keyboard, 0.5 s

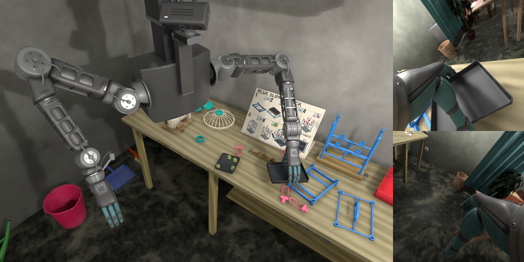R -337 829 565, 0 100 0, 54 0 -84, 96, tips 15 -12 123, 21 106 124, 4 106 125, -13 107 122. L 432 997 883, 0 100 0, -2 0 100, 96, tips 15 24 117, 22 -115 119, 4 -115 121, -12 -115 118. Base. Camera 1078, -2 63 78, 100 3 0

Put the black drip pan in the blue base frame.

L> d73 r2 s12 q20 thumb 0 1 -1
